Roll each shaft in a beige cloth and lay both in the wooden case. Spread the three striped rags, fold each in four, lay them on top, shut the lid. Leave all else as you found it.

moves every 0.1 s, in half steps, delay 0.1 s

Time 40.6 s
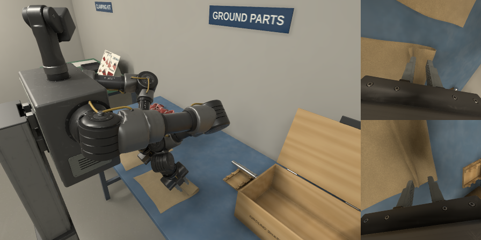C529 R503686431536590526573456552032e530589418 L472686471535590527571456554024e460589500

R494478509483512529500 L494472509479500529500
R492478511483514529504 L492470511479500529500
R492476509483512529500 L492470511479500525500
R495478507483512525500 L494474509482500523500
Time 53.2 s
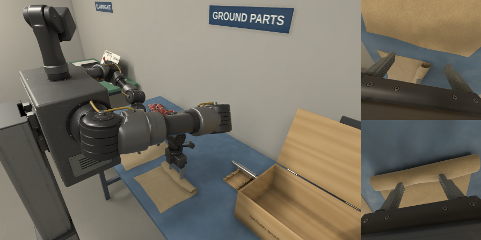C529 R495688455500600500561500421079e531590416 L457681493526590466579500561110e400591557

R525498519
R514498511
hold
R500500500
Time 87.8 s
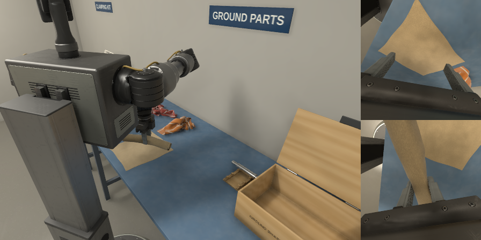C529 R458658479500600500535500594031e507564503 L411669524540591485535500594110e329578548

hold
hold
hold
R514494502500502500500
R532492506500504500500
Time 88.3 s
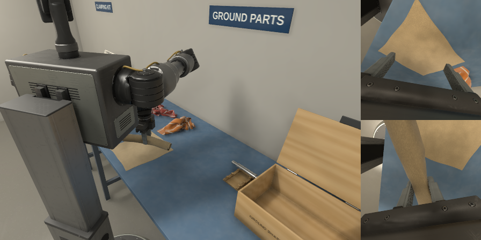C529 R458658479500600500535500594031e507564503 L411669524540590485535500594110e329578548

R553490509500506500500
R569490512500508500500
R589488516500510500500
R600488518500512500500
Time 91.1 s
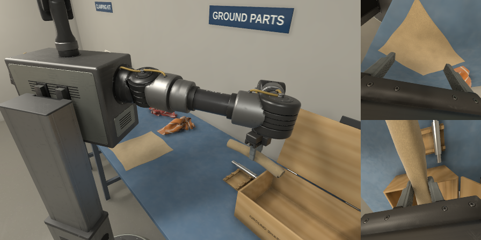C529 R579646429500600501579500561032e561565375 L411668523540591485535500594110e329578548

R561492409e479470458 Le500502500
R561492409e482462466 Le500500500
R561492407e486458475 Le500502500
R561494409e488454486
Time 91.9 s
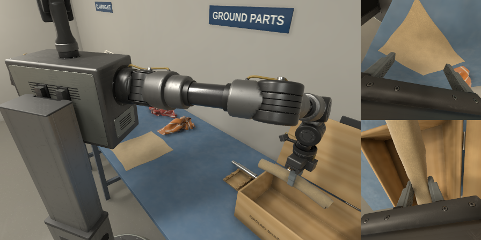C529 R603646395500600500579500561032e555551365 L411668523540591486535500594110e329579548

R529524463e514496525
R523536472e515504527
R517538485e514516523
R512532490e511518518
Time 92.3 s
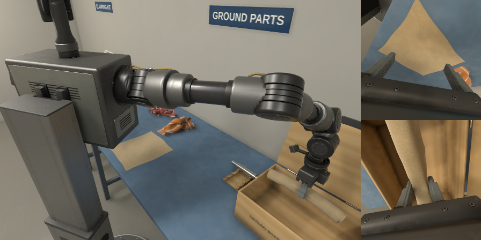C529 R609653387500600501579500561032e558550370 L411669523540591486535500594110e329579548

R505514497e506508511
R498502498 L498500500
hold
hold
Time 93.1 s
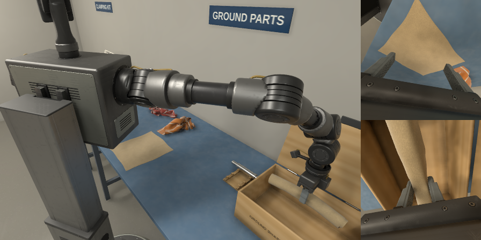C529 R611657387500600500579500561032e559553372 L411668523540591486535500594110e329579548

hold
hold
R496492501
hold
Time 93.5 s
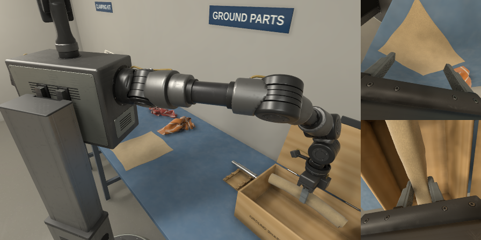C529 R611657387500600500579500561032e559553372 L411668523540591486535500594110e329579548

hold
R498494500
R498498500
R498508500
R496522499
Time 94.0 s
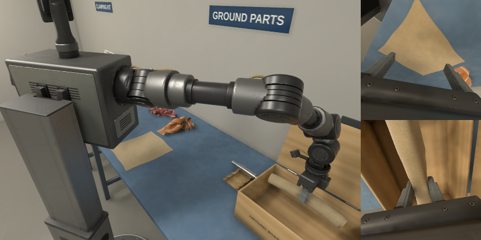C529 R610657387500600500579500561032e559553372 L411668523540591486535500594110e329579548

R496540499
R496554497
R496562497
R494568497
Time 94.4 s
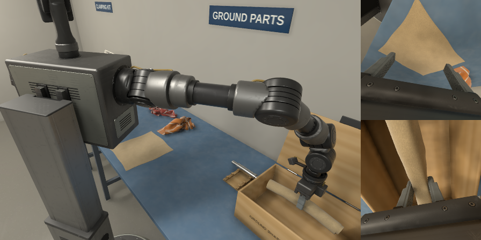C529 R610667386500600500579500561032e561556375 L411668523540591486535500594110e329579548

R494568499
R494566497
R496556499
R498546500
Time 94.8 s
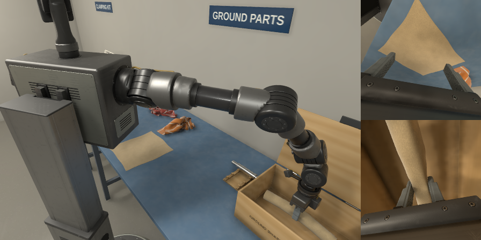C529 R609681386500600501579500561032e564564381 L411668523540591486535500594110e329579548

R503534505
R507526507
R512520510
R514518511
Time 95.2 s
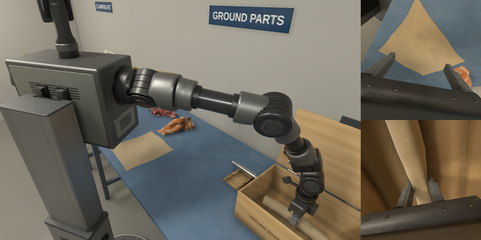C529 R611689387500600500579500561032e565571387 L411668523540591486535500594110e329579548

R514516511
R510514510
R505506505
hold
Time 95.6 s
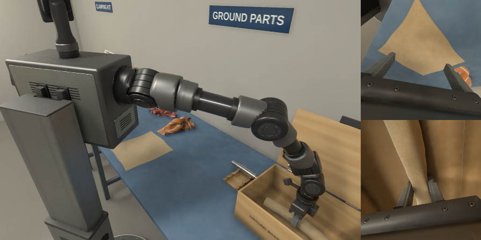C529 R613693389500600500579500561032e565577392 L411668523540591486535500594110e329579548

hold
hold
hold
R500498502
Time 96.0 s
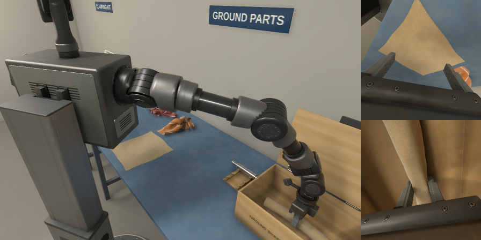C529 R613694389500600500579500561032e565578392 L411668523540591486535500594110e329579548

R500502502
R500502502
hold
hold
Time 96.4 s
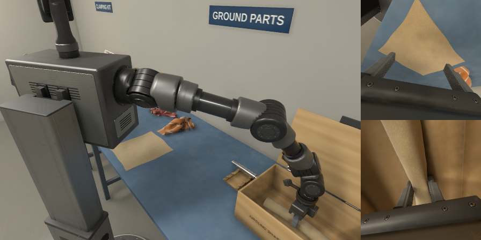C529 R614695389500600500579500561032e565579393 L411668523540591486535500594110e329579548

hold
R498496500
R498498500500500500506
hold
R498500500500500500510
hold
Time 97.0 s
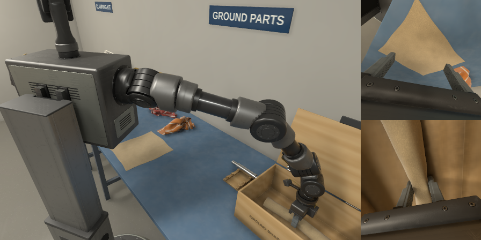C529 R614695389500600500579500561039e565579393 L411668523540591486535500594110e329579548

R500498500500500500490
R500502500500500500492
hold
R498498500
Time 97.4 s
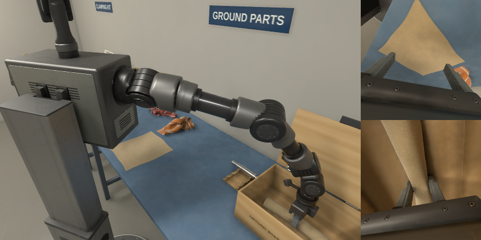C529 R614695389500600500579500561034e565579393 L411669523540590486535500594110e329579548

R500500500500500500506
hold
R500502502500500500506
hold
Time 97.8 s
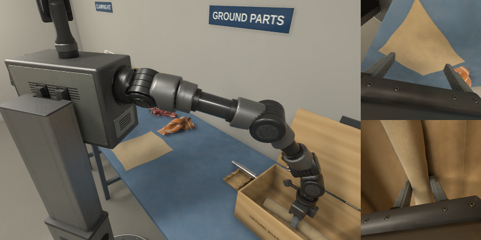C529 R614695389500600500579500561046e565580393 L411669523540590486535500594110e329579548

R498500500500500500506
hold
R498500500500500500504
hold
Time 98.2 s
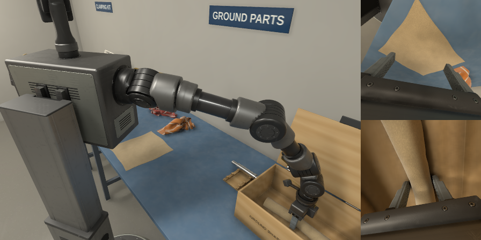C529 R613695389500600500579500561056e565580393 L411668523540590486535500594110e329579548

R500496500
R500486500
R500472500
R500460500
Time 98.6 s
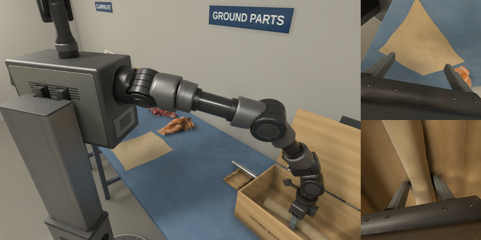C529 R613694390500600500579500561056e565579393 L411669523540591485535500594110e329579548

R498454498
R498452498
R496452501
R495446503
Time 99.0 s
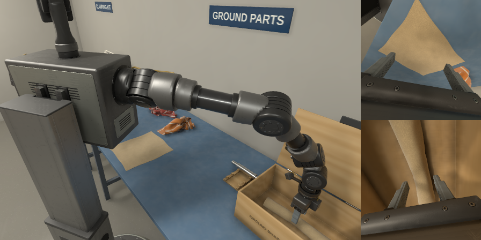C529 R613685389501600500579499561056e565571388 L411668523540590486535500594110e329579548

R493438505
R491426505
R486418508
R487418506e482464454
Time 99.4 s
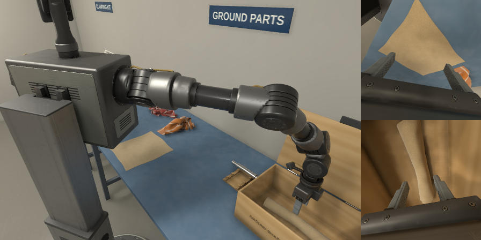C529 R612672390501600500579499561056e564563381 L411669523540591485535500594110e329579548

R489426506
R493444507
R493460505
R497478504
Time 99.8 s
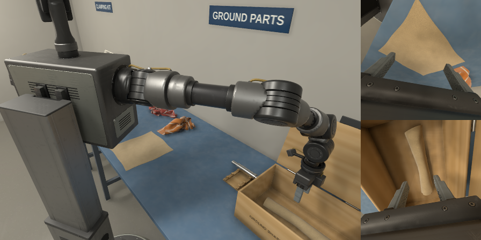C529 R610658392501600500579499561056e560556373 L411668523540590486535500594110e329579548

hold
R500500500
hold
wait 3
R500502500
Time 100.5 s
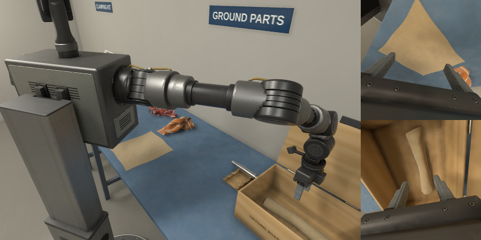C529 R610656392500600500579500561056e559555372 L411668523540590486535500594110e329579548

hold
hold
hold
R492498513
R481496527
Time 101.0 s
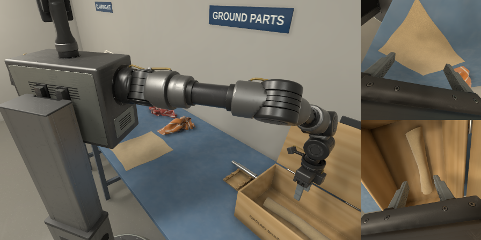C529 R610657392500600500579500561056e560555372 L411668523540590486535500594110e329579548

R470494543
R462494554
R451494570
R443494581
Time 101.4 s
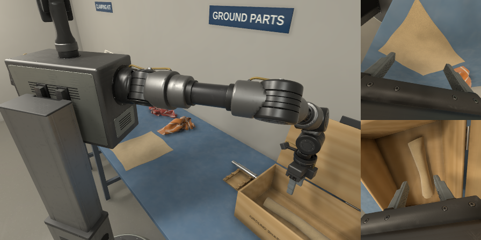C529 R604656399501600500579500561056e559554371 L411668523540590486535500594110e329579548

R437494590
R437494592
R437492590
R437492592
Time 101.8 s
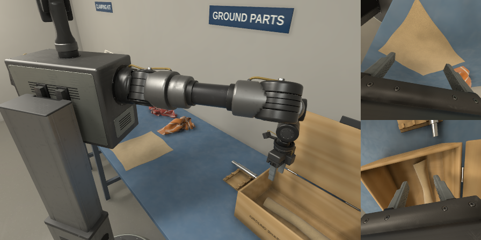C529 R593655416501600500579499561056e560555374 L411668523540590486535500594110e329579548

R439496593
R445502594
R461518595
R479536596
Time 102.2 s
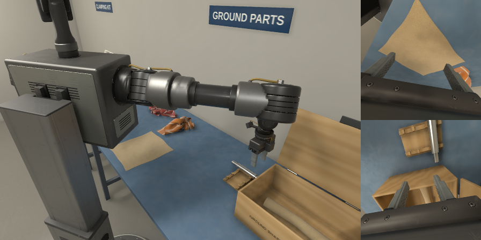C529 R581654434501600500579499561056e564559382 L411668523540590486535500594110e329579548

R498552591
R508556583
R510556567
R508554548
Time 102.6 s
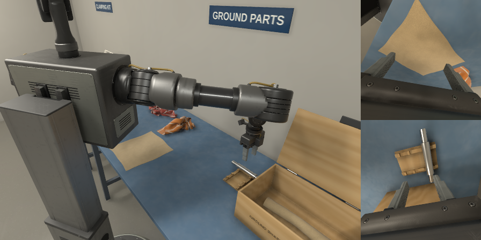C529 R579663452500600500579500561056e568569399 L411669524540591486535500594110e329579548

R505554529
R503554515
R501548506e500516524
R500538502
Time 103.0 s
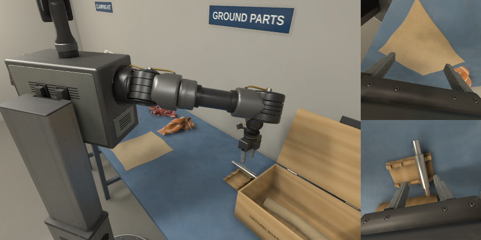C529 R580674460500600500579500561056e568576408 L411668523540590486535500594110e329579548

R500522500
hold
R500500498
hold
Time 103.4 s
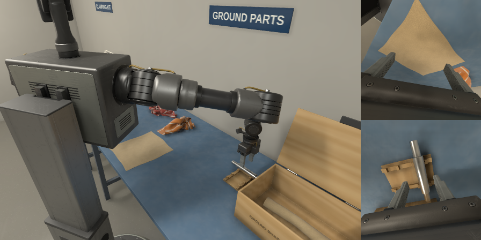C529 R581679460500600500579500561056e568577410 L411669524540590485535500594110e329579548

hold
R502514500500500500497
R504530499500500500492
R505546497
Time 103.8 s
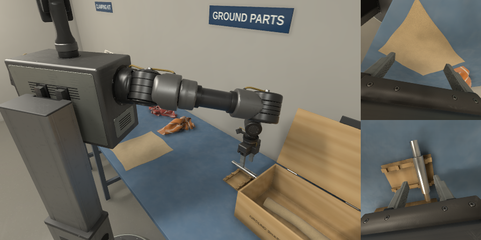C529 R581680460500600500579500561056e568577410 L411668523540590486535500594110e329579548

R505550497500500500496
R504548499
R504540499
R502524498
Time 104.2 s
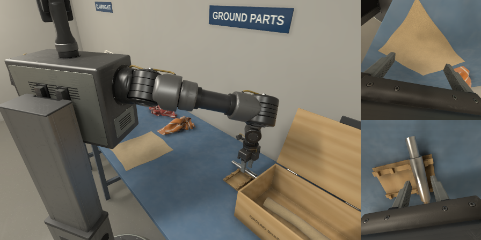C529 R582689459500600500579500561044e567582413 L411668523540590486535500594110e329579548

hold
hold
hold
hold
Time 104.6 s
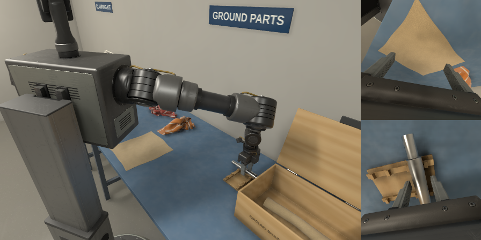C529 R582692459500600500579500561044e567584414 L411668523540590486535500594110e329579548

R500500500500500500460
R500500500500500500460
R500500500500500500460
hold
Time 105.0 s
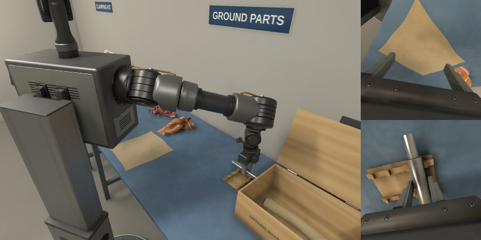C529 R582692459500600500579500561028e567584414 L411668523540590485535500594110e329579548

hold
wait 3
R500484500
R500468502
R497450504
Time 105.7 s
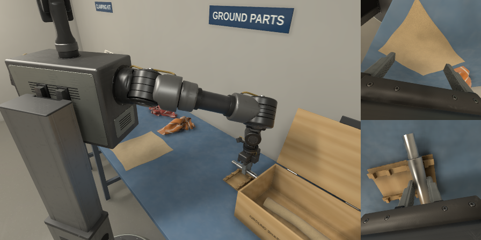C529 R582691459500600500579500561027e567584414 L411669523540591485535500594110e329579548

R489438506
R470446519
R450462532
R429482546
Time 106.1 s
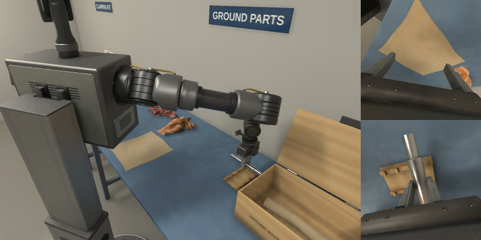C529 R579681461500600500579500561027e568579411 L411668523540591486535500594110e329579548

R417492556
R407496565
R406498562
R404496562
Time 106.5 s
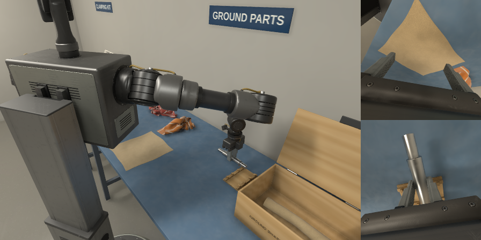C529 R563681473500600500579500561027e567582418 L411669524540591485535500594110e329579548

R404496562
R406496562
R406498562
R405498564e472514586
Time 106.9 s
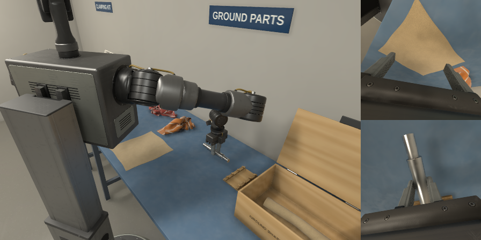C529 R544681485500600500579500561027e564587432 L411668523540591486535500594110e329579548

R404496562e469502594
R403496564e463490603
R406496560500498500500e458494596
R404496558e452492597
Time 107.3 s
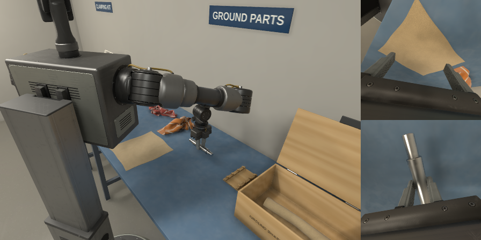C529 R525682498500600500579500561027e558589450 L411669524540591485535500594110e329579548

R401496553e447498590
R396498546e441494589
R395498540e436494584
R392498536e431502577
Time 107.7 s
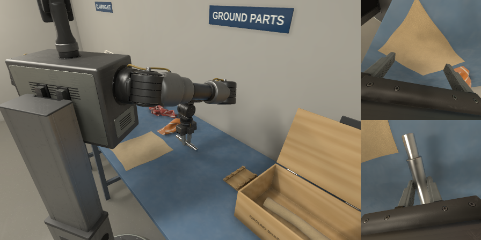C529 R505682508500600500579500561027e547589468 L411668524540591485535500594110e329579548

R392498536e425498576
R392500534e420494575
R392498536e414496570
R394498536e412506559
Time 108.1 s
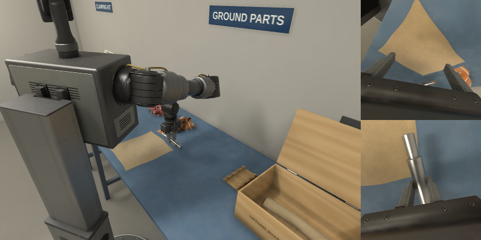C529 R484683515500600500579500561027e532588484 L411669524540591485535500594110e329579548

R392498534e410512551
R395500532e409512545
R403500529e409498543
R420508526e420488537
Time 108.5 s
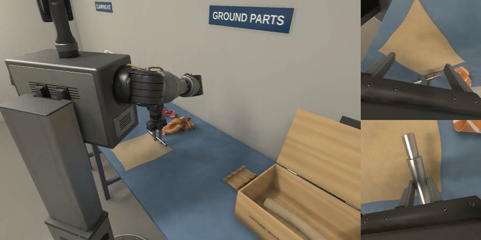C529 R463684522500600500579500561027e514590495 L411669524540590485535500594110e329579548

R440516520e432496527
R463528512e453512512
R481538505
R494540501
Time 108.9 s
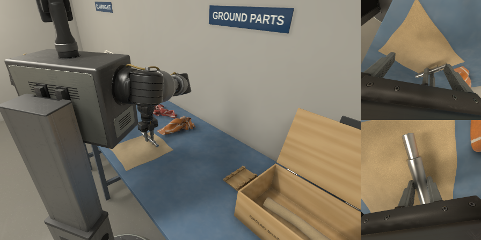C529 R452689526501600500579500562027e500591500 L411669524540590485535500594110e329579548

R500536498
R500522498
R500510500
hold
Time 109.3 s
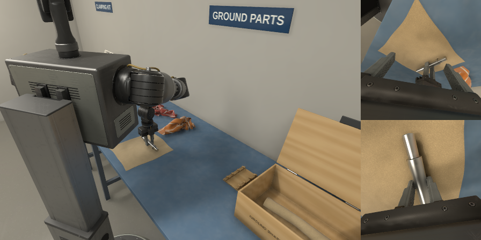C529 R452696526500600500579500562027e497596499 L411669524540590485535500594110e329579548

hold
R500498498
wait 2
R500496498500500500508
hold
R500500500500500500510
